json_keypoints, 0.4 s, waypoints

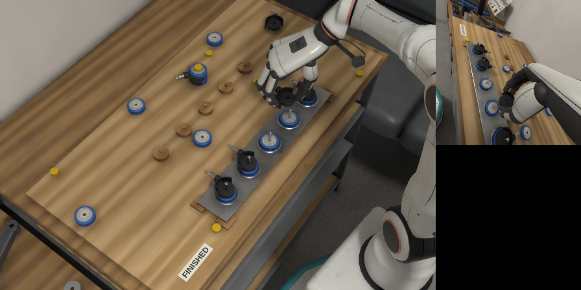R 510 -124 121, 1 0 -100, 61 79 0, 43, tips 21 34 177, 33 97 178, 8 99 178, -14 61 79, -31 59 72. Base. Camera 5 650 1190, 40 -41 -82, -72 -69 -1
{"arm": {"points": [509.1, -123.7, 241.4, 490.8, -148.9, 121.4, 529.0, -98.9, 121.5], "thumb": [20.7, 33.7, 176.5], "index": [33.3, 97.4, 178.0], "middle": [8.5, 98.5, 177.9], "ring": [-14.0, 61.3, 79.4], "little": [-31.0, 59.2, 72.2]}, "base": [0.0, 0.0, 0.000]}

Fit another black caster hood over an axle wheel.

{"arm": {"points": [496.0, -124.9, 225.4, 481.5, -144.5, 105.4, 511.1, -105.9, 105.4], "thumb": [21.8, 47.8, 173.5], "index": [32.5, 91.2, 176.9], "middle": [8.3, 89.8, 175.2], "ring": [-14.2, 61.7, 79.0], "little": [-30.5, 59.2, 72.3]}, "base": [-0.3, -0.1, 0.000]}
